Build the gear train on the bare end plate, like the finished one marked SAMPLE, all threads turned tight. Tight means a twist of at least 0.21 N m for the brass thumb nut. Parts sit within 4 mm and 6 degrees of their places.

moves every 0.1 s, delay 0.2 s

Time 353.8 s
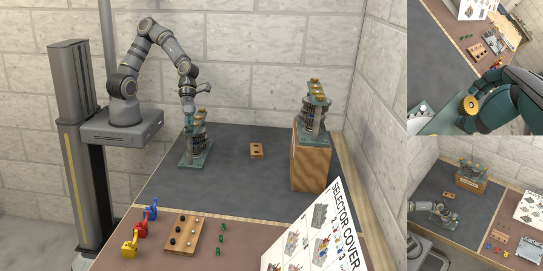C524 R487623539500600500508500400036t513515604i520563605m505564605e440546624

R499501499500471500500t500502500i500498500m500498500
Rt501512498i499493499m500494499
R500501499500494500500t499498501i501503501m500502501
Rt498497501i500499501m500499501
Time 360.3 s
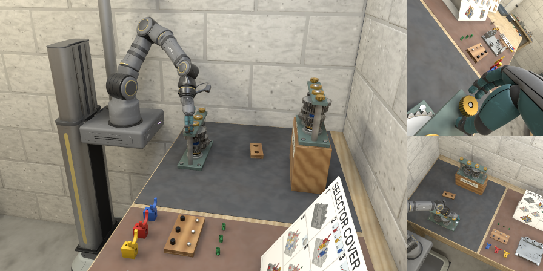C524 R486623539500600500496500400041t513513604i520566606m505566605e442547625

R499499500501500500500t500505500i500494499m500495500
hold
Rt500504500i500496500m500495500
Rt500504500i500496500m500495500
hold
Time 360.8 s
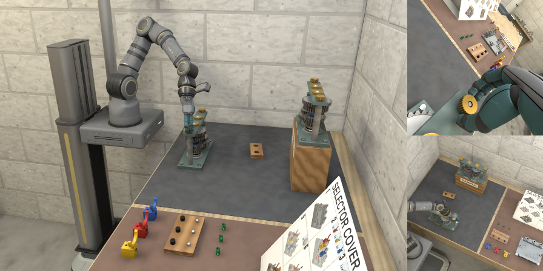C524 R486623540500600501496501400031t513517604i520560605m505561605e442547625

Rt500504500i500496500m500495500
Rt500504500i500501500m500495500
Rt500499500
Rt500508498i500497499m500497498
Rt502523492i499489497m500490495
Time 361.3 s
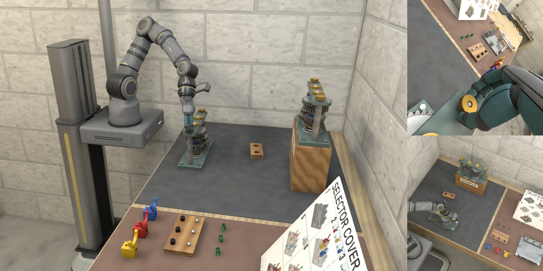C524 R486623539500600501496501400024t513520605i520558605m505555606e442547625

Rt502526491i499487497m500489495
Rt503526490i498487497m500488495
Rt503528489i498486496m499487494
Rt504529488i498485495m499486494
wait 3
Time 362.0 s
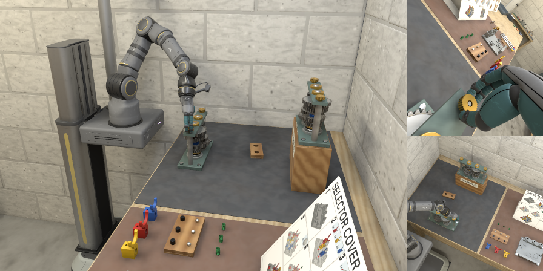C524 R486623540500600501496501400020t512523604i521556605m505554605e442547625

R500500499500501500500
R501500499500507500500
R501500500500514500500t505530487i497484495m500486494
R501500500500518500500t505531487
R501500500500518500500t506534484i497482494m499483493
R501500500500517500500t507535483i497482493m498482491
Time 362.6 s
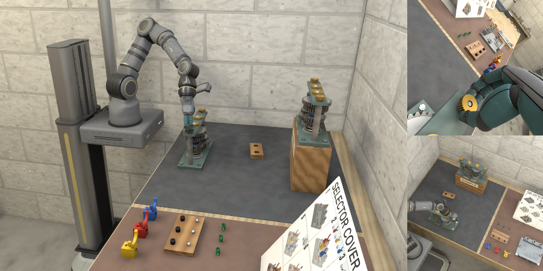C524 R486623540500600500487500401020t512523604i520556605m506555605e445550626

R500500499500517500500t508538480i497480492m498480490
R500500499500517500500
R500500499500516500500i497479492m502482491
R500500499501515500500m503485492
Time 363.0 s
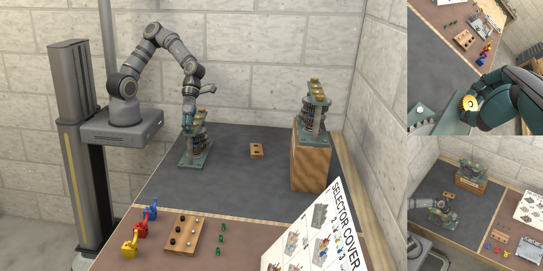C524 R486623540500600500465500406018t511523604i520556605m501552604e450554627

R501500499501515500500
R501500499501515500500
R501500499500515500500
R500500499500515500500
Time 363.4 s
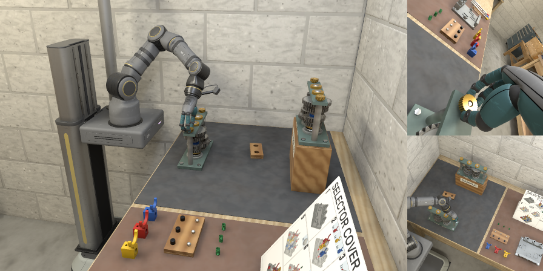C524 R486623540500600501451501413018t510524604i520556605m501552604e455557627

R500500499500514500500
R500500499500514500500
R500500499500513500500
R500500499501510500500
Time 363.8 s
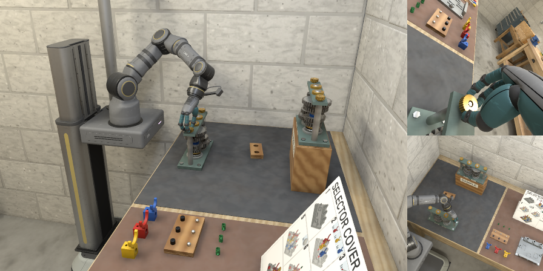C524 R486623540501600500438500422018t509524604i519556605m501552604e458560626

Rt511537480i497478491m503483492
hold
hold
hold
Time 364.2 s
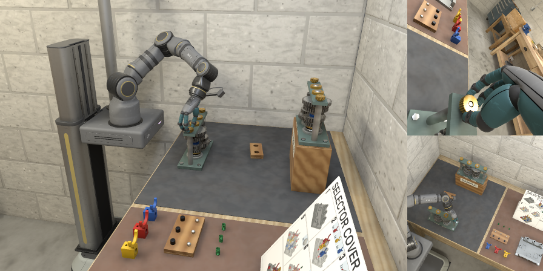C524 R487623540501600500431501428018t508524603i518556605m499552604e460561624

hold
hold
R500500500500502500500
R500500500500507500500
R500500500500512500500
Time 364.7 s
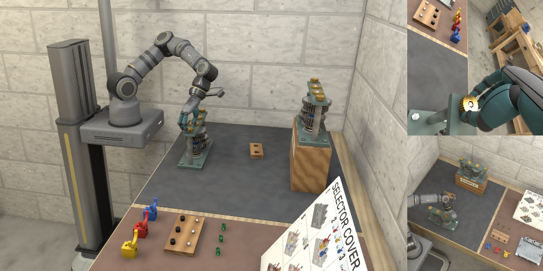C524 R486623540501600501430501428018t509524604i515556605m499551604e460561624

R500500499500515500500
R500500499500515500500
R500500500500511500500
hold
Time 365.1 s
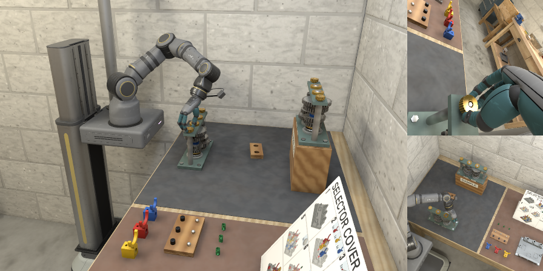C524 R486623540500600500421501438017t508524604i515557605m500550604e463564623

Rm505488493
hold
R501500498500501500500
R502500497500500500500m499488494
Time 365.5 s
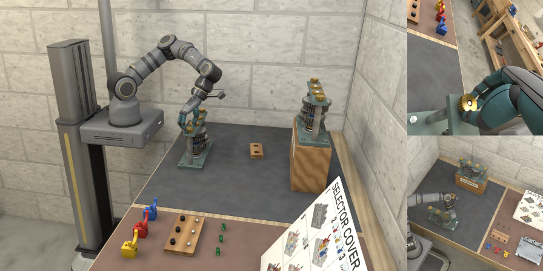C524 R485623541500600501418501443015t510526603i515556605m506550604e463564622

hold
hold
hold
hold
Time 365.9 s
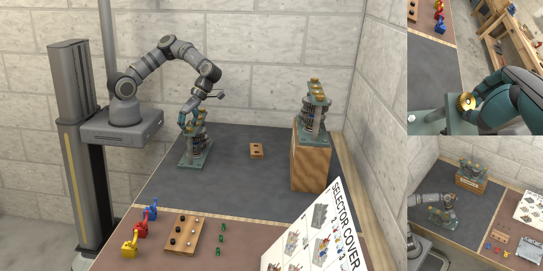C524 R486623541500600501418500443014t509526603i514556605m503549603e463564622

hold
R501500499500500500500
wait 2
Rt509533482i503477490m501493497
Ri503476489m501498499
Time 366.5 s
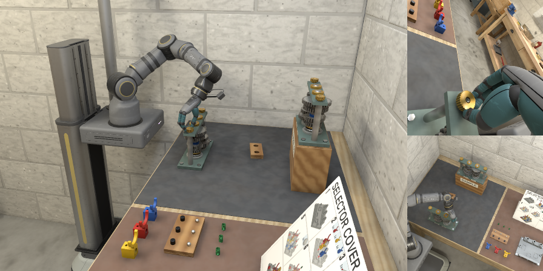C524 R486623542500600501418500443009t511528602i513556605m504543601e463564623

hold
Rt505522491i502482494m500499500
R503500494t502504499i494494498m499500500
Rt504495501i490501500m500501500
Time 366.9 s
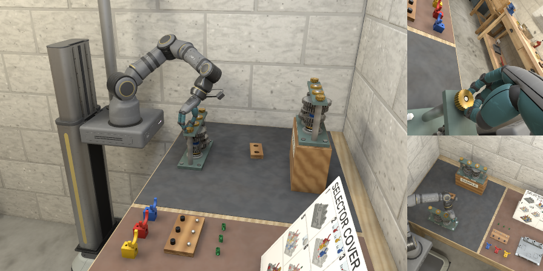C524 R485623542500600501417500444004t507533601i523556605m505543601e463565623

Rt505495501i494501500m500502500
Rt505495501i497502500m500503500
Rt505496501i498503500m500504501
Rt505490501i500508500m500514503
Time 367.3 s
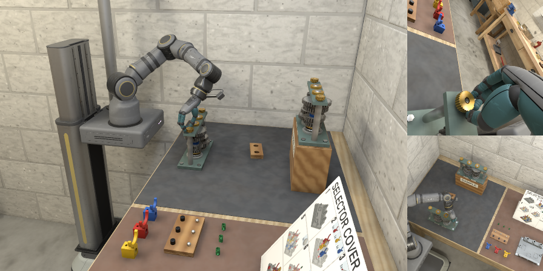C524 R485623541500600501418500443013t508526602i513558605m504544601e463564623

Rt505485501i502511500m500523504
Rt504486501i504509500m501527503
Rt501493501i503503500m501517502
Rt500499501i504499500m502504501
